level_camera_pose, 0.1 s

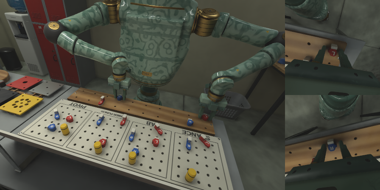R -88 469 631, 1 100 0, 97 -1 -26, 42. L 360 470 513, -1 100 0, 97 1 -26, 42. Base. Camera 1326, 5 58 82, 100 -8 0
R478617408501600500597499474042 L590618378499600500597501474042 B500500500

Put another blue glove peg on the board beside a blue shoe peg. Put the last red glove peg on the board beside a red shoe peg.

R478617408501600500597499474002 L590618378499600500597501474002
